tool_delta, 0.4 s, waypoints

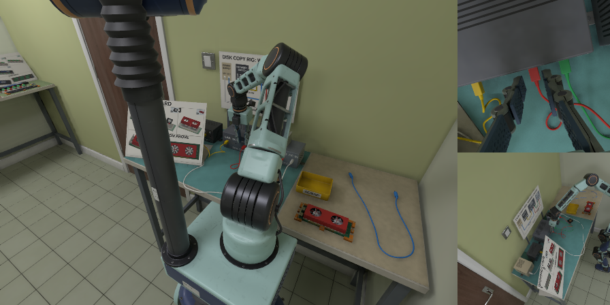R 58 581 979, 10 98 19, 86 1 -52, 28. Base. Camera 1527, -1 56 83, 100 2 0

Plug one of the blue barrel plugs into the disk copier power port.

R516521432499499500492 B500500500
